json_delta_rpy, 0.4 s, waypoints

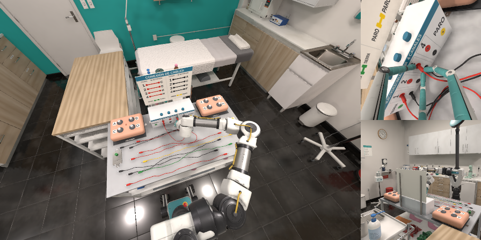R 716 -161 86, 76 -1 -65, -65 1 -76, 20, tips 0 -22 199, 9 11 200, -7 12 200. Base. Camera 149 -27 968, 53 -15 -84, -27 -96 0

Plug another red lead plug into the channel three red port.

{"arm": {"position": {"x": 14.5, "y": -0.2, "z": 4.1}, "rotation": {"roll": 0.0, "pitch": -0.6, "yaw": 0.1}, "grip": 0.04, "thumb": {"thumb_x": 0.0, "thumb_y": -0.3, "thumb_z": 0.0}, "index": {"index_x": -6.5, "index_y": -7.2, "index_z": -2.1}, "middle": {"middle_x": 4.9, "middle_y": -7.6, "middle_z": -2.0}}, "base": {"forward": 0.1, "left": 0.0, "turn_left": 0.0}}
